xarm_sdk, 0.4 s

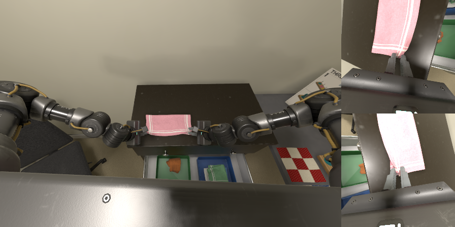R 426 -94 414, 42 51 -75, 86 3 50, 14. L 414 154 416, 48 -33 -81, -87 -3 -50, 14. Base. Camera 120 3 1051, 54 2 -84, 4 -100 0
right.set_servo_cartesian([426.4, -93.6, 413.8, 146.2, -25.2, 108.1])
right.set_gripper_position(105)
left.set_servo_cartesian([414.4, 153.7, 415.8, -148.5, -17.4, -98.2])
left.set_gripper_position(106)
base.move(0.0, 0.0, 0.0)

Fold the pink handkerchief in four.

right.set_servo_cartesian([417.8, -99.0, 422.6, 146.1, -25.2, 108.1])
left.set_servo_cartesian([404.2, 158.7, 426.7, -148.6, -17.4, -98.2])
base.move(0.2, 0.0, 0.0)
